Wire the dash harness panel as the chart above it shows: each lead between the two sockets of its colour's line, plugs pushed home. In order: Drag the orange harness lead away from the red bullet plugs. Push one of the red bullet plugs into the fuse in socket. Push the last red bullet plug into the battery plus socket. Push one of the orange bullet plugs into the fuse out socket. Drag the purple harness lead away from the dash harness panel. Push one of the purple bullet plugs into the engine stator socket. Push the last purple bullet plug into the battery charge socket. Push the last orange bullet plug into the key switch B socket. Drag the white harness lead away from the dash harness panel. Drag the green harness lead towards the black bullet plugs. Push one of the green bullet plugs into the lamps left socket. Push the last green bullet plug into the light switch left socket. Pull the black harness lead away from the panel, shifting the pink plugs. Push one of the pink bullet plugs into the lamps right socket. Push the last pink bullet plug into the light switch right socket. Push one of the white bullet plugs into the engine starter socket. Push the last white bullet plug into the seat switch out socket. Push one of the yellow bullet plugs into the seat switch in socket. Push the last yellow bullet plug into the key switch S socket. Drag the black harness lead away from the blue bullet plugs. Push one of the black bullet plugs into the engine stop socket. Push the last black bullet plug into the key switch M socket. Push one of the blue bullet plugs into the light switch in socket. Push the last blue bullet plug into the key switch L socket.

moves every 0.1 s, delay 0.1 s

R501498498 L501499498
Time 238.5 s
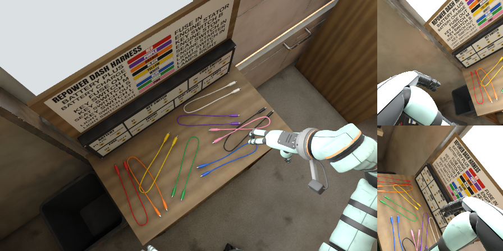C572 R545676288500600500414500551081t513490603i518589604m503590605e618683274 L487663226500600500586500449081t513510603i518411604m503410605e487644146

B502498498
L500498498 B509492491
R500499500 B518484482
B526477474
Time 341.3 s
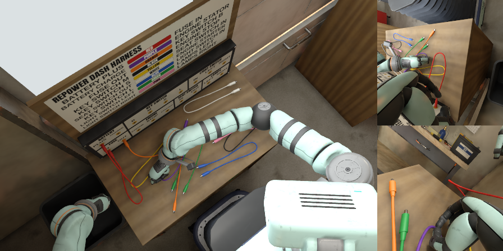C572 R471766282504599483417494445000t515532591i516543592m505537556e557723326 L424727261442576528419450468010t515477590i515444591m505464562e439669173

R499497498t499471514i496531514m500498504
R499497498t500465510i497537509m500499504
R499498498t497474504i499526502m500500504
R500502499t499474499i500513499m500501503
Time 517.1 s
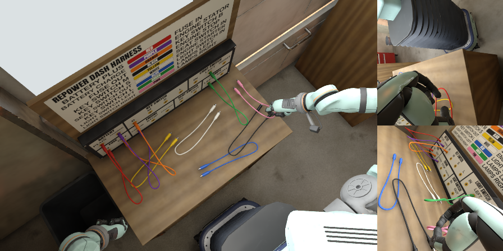C572 R571744333495600501403495525000t515532591i516544591m505538553e661673311 L438732247462580547409458498011t514477590i514444591m505464563e446674159

R511533485491497500500t501506497
R509529488493497500500t501504498i501497499
R507525491494498499500m500500501
R505520494495499499500m500499502
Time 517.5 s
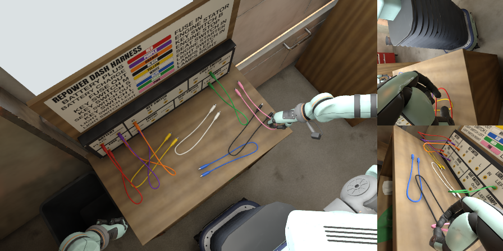C572 R575759327495599488402497521000t515532591i516544592m505538553e662679312 L438732248462580547409458498011t514477590i514444591m505464563e446674159

R503515496496499500500e497510505
R502511497497499500500
R501507498m500500501
R501503499
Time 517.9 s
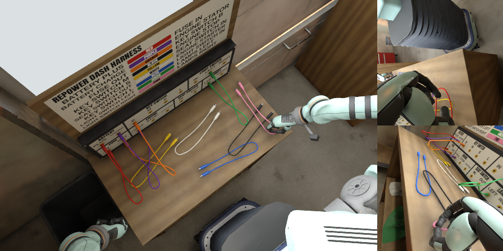C572 R576765326496598483402499520000t515532591i516544592m505537555e661683314 L438732248462580547409458498011t514477590i514444591m505464563e446674159

hold
hold
hold
R502498499t500504498i500497499
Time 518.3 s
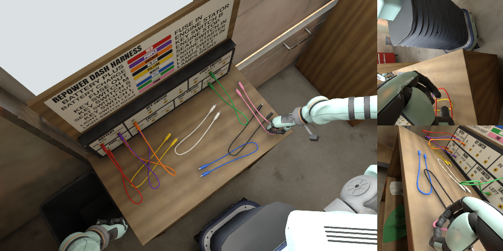C572 R576766326496598483402499520000t515532591i516544592m505537555e661684314 L438732247462580547409458498011t514477590i514444591m505464563e446674159

R503498499t500497505i498504506m500500502
R504498498t499479513i496523514m500500505
R504497498t500466513i497534513m500499506
R504497499i498533506m500499504
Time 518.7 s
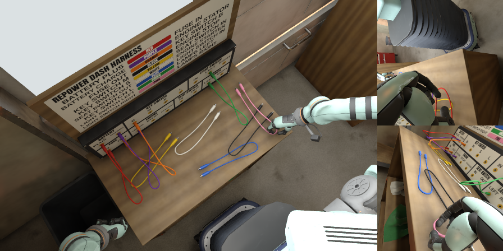C572 R577766325496598483402499519012t515522600i514556603m505537558e661683314 L438732247462580547409458498011t514477590i514444591m505464563e446674159

R504499499t499479501i500525500m500500503
R504500499t499485498i500511498
R504499499t498489498i500502500
R503498499t498497499
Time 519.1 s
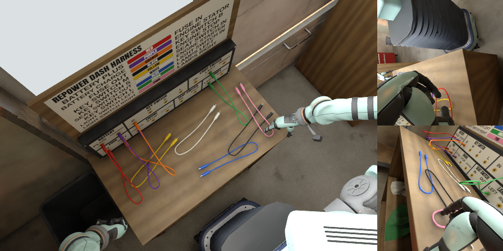C572 R579765325496598483402499520054t514494604i513585605m505537562e662682313 L438732248462580547409458498011t514477590i514444591m505464563e446674159

R503497498t499502500
R504497498
R504498499
R503498499
